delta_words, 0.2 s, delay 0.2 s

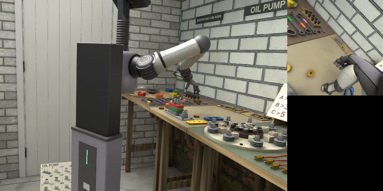R 311 232 1564, -7 99 11, 89 1 45, 64, tips 12 1 104, 18 77 106, 3 78 105, -11 77 103. Base. Camera 1203, 1 16 99, 100 -6 0

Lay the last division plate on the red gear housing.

R right 99 down 11 away 51 tipaway 4 ccw 4 tipleft 1 open 1i500500500m500501500r500500500 B500500500
